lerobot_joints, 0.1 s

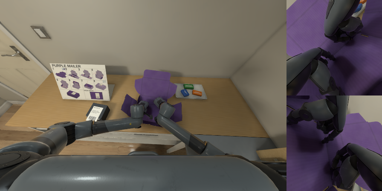R joints 1 30 -46 104 -15 -53 24, 493 -130 34, 23 -32 -92, 85 52 4, 0, tips 9 31 109, 24 45 106, 6 47 64, -14 44 56. L joints 28 32 -77 99 -2 -57 72, 462 -12 16, 2 0 -100, -95 32 -2, 63, tips 13 8 122, 28 -99 125, 6 -44 74, -13 -41 65. Torso joints 767. Base. Head 0 55. Camera 116 2 712, 58 0 -82, 0 -100 0
{"right_j1.pos": 1.4, "right_j2.pos": 29.9, "right_j3.pos": -46.4, "right_j4.pos": 103.8, "right_j5.pos": -15.1, "right_j6.pos": -53.0, "right_j7.pos": 23.8, "right_grip.pos": 0, "right_thumb_x.pos": 9.2, "right_thumb_y.pos": 31.4, "right_thumb_z.pos": 109.2, "right_index_x.pos": 23.8, "right_index_y.pos": 45.2, "right_index_z.pos": 106.2, "right_middle_x.pos": 5.6, "right_middle_y.pos": 47.1, "right_middle_z.pos": 63.8, "right_ring_x.pos": -13.6, "right_ring_y.pos": 43.5, "right_ring_z.pos": 56.5, "left_j1.pos": 28.1, "left_j2.pos": 32.1, "left_j3.pos": -76.9, "left_j4.pos": 98.6, "left_j5.pos": -2.2, "left_j6.pos": -57.4, "left_j7.pos": 72.3, "left_grip.pos": 66, "left_thumb_x.pos": 13.4, "left_thumb_y.pos": 8.1, "left_thumb_z.pos": 122.3, "left_index_x.pos": 28.4, "left_index_y.pos": -99.2, "left_index_z.pos": 125.0, "left_middle_x.pos": 5.6, "left_middle_y.pos": -43.9, "left_middle_z.pos": 73.8, "left_ring_x.pos": -13.2, "left_ring_y.pos": -40.5, "left_ring_z.pos": 65.1, "t1.pos": 767.0, "forward.pos": 0.0, "left.pos": 0.0, "turn_left.pos": 0.0, "pan.pos": 0.1, "tilt.pos": 54.9}

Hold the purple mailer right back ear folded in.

{"right_j1.pos": 1.0, "right_j2.pos": 29.9, "right_j3.pos": -45.8, "right_j4.pos": 101.4, "right_j5.pos": -14.2, "right_j6.pos": -50.4, "right_j7.pos": 24.7, "right_grip.pos": 0, "right_thumb_x.pos": 18.4, "right_thumb_y.pos": 47.5, "right_thumb_z.pos": 102.0, "right_index_x.pos": 23.8, "right_index_y.pos": 40.9, "right_index_z.pos": 102.9, "right_middle_x.pos": 5.6, "right_middle_y.pos": 44.7, "right_middle_z.pos": 63.5, "right_ring_x.pos": -13.5, "right_ring_y.pos": 43.1, "right_ring_z.pos": 56.3, "left_j1.pos": 26.5, "left_j2.pos": 31.4, "left_j3.pos": -77.6, "left_j4.pos": 95.3, "left_j5.pos": -6.4, "left_j6.pos": -55.4, "left_j7.pos": 74.8, "left_grip.pos": 51, "left_thumb_x.pos": 16.5, "left_thumb_y.pos": 3.8, "left_thumb_z.pos": 124.3, "left_index_x.pos": 28.0, "left_index_y.pos": -96.8, "left_index_z.pos": 125.4, "left_middle_x.pos": 5.6, "left_middle_y.pos": -43.9, "left_middle_z.pos": 73.9, "left_ring_x.pos": -13.2, "left_ring_y.pos": -40.5, "left_ring_z.pos": 64.5, "t1.pos": 765.1, "forward.pos": 0.0, "left.pos": 0.0, "turn_left.pos": 0.0, "pan.pos": 0.1, "tilt.pos": 54.9}
